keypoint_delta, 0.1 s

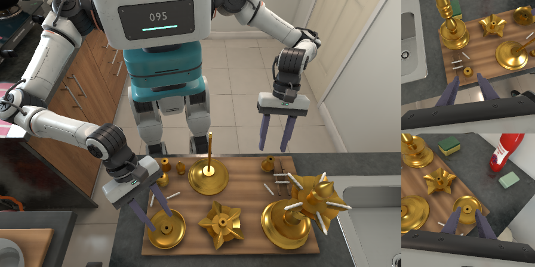R -114 602 163, 33 87 -37, -74 0 -67, 44. L 220 576 373, -4 91 -40, -99 0 10, 55. Base. Camera 675, -1 81 59, 100 1 0

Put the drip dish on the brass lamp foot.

R503507497 L500500500 B500500500
